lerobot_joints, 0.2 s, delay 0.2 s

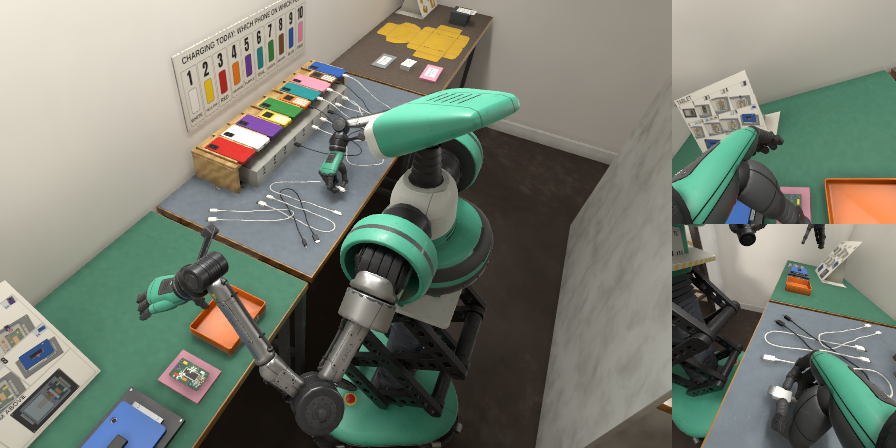R joints 81 75 -94 98 129 -71 -61, 373 -276 28, -41 9 -91, 22 98 0, 4, tips 18 33 106, 18 59 108, 6 43 65, -10 41 57, -21 41 52. L joints 5 54 33 124 53 -96 36, 436 428 203, 7 -16 -98, -91 -42 0, 96, tips 15 12 123, 21 -106 124, 4 -106 125, -13 -107 122, -28 -104 102. Torso joints 228. Base. Camera -66 763 1014, 27 -64 -72, -89 -45 6
{"right_j1.pos": 80.9, "right_j2.pos": 75.1, "right_j3.pos": -93.7, "right_j4.pos": 97.6, "right_j5.pos": 128.6, "right_j6.pos": -71.0, "right_j7.pos": -61.1, "right_grip.pos": 4, "right_thumb_x.pos": 17.7, "right_thumb_y.pos": 32.8, "right_thumb_z.pos": 106.4, "right_index_x.pos": 18.0, "right_index_y.pos": 59.5, "right_index_z.pos": 108.3, "right_middle_x.pos": 6.4, "right_middle_y.pos": 43.4, "right_middle_z.pos": 64.7, "right_ring_x.pos": -9.6, "right_ring_y.pos": 40.7, "right_ring_z.pos": 57.4, "right_little_x.pos": -21.4, "right_little_y.pos": 40.8, "right_little_z.pos": 52.3, "left_j1.pos": 5.5, "left_j2.pos": 53.7, "left_j3.pos": 32.7, "left_j4.pos": 124.3, "left_j5.pos": 53.2, "left_j6.pos": -96.0, "left_j7.pos": 36.3, "left_grip.pos": 100, "left_thumb_x.pos": 15.1, "left_thumb_y.pos": 12.0, "left_thumb_z.pos": 123.1, "left_index_x.pos": 21.1, "left_index_y.pos": -105.7, "left_index_z.pos": 124.2, "left_middle_x.pos": 4.0, "left_middle_y.pos": -106.2, "left_middle_z.pos": 125.3, "left_ring_x.pos": -12.5, "left_ring_y.pos": -106.9, "left_ring_z.pos": 121.5, "left_little_x.pos": -28.1, "left_little_y.pos": -104.4, "left_little_z.pos": 102.2, "t1.pos": 228.4, "forward.pos": 0.0, "left.pos": 0.0, "turn_left.pos": 0.0}

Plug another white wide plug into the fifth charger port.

{"right_j1.pos": 80.8, "right_j2.pos": 82.8, "right_j3.pos": -90.4, "right_j4.pos": 96.3, "right_j5.pos": 131.3, "right_j6.pos": -60.1, "right_j7.pos": -46.0, "right_grip.pos": 0, "right_thumb_x.pos": 18.1, "right_thumb_y.pos": 40.1, "right_thumb_z.pos": 102.5, "right_index_x.pos": 19.8, "right_index_y.pos": 50.5, "right_index_z.pos": 103.3, "right_middle_x.pos": 6.4, "right_middle_y.pos": 44.9, "right_middle_z.pos": 62.9, "right_ring_x.pos": -10.2, "right_ring_y.pos": 42.6, "right_ring_z.pos": 55.8, "right_little_x.pos": -21.2, "right_little_y.pos": 41.2, "right_little_z.pos": 51.6, "left_j1.pos": 5.5, "left_j2.pos": 53.7, "left_j3.pos": 32.7, "left_j4.pos": 124.3, "left_j5.pos": 53.2, "left_j6.pos": -95.9, "left_j7.pos": 36.3, "left_grip.pos": 100, "left_thumb_x.pos": 15.1, "left_thumb_y.pos": 12.0, "left_thumb_z.pos": 123.1, "left_index_x.pos": 21.1, "left_index_y.pos": -105.7, "left_index_z.pos": 124.2, "left_middle_x.pos": 4.0, "left_middle_y.pos": -106.2, "left_middle_z.pos": 125.3, "left_ring_x.pos": -12.5, "left_ring_y.pos": -106.9, "left_ring_z.pos": 121.5, "left_little_x.pos": -28.1, "left_little_y.pos": -104.4, "left_little_z.pos": 102.2, "t1.pos": 228.4, "forward.pos": 0.1, "left.pos": 0.0, "turn_left.pos": 0.0}
